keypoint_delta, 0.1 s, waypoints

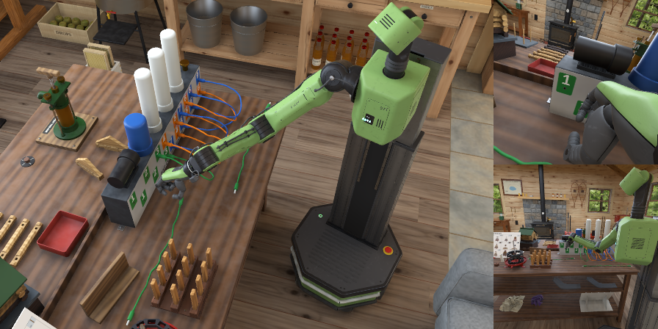R -270 1413 1042, -18 94 -29, -93 -7 36, 10, tips 18 29 106, 18 64 108, 6 44 74, -10 40 66. Base. Camera 2345, 0 76 65, 100 0 0

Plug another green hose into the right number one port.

R497539489503504513509503502t500500500i500500500m500500500r500500500 B500500500
